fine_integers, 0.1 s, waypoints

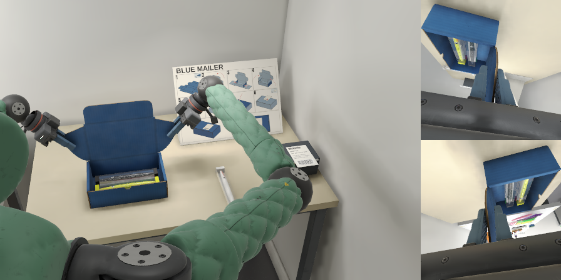R 934 -190 1007, -17 64 -75, -97 -25 0, 14. L 852 130 1008, 16 -65 -74, 97 24 0, 14. Base. Camera -293 -334 1880, 81 0 -59, 2 -100 2
93351,-19046,100653,-20434,15885,7829,1372,85159,12951,100768,15354,19693,-5940,1403,0,0,0

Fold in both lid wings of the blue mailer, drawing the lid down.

93350,-19050,100588,-20434,15887,7818,34,85162,12948,100759,15260,19755,-5860,0,3,5,3
